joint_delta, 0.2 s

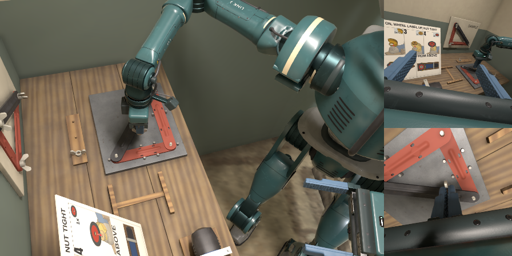R joints 54 96 -64 110 -91 79 -115, 336 -483 908, 1 -1 -100, 77 64 0, 4. L joints 29 11 -20 136 -125 69 -2, 400 -18 1139, 44 -90 -9, -90 -44 4, 110. Torso joints 381. Base. Camera 738 -83 1679, -52 -30 -80, -60 79 9

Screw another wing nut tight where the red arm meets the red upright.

R510535468618489475615496 L500500500500499500500500
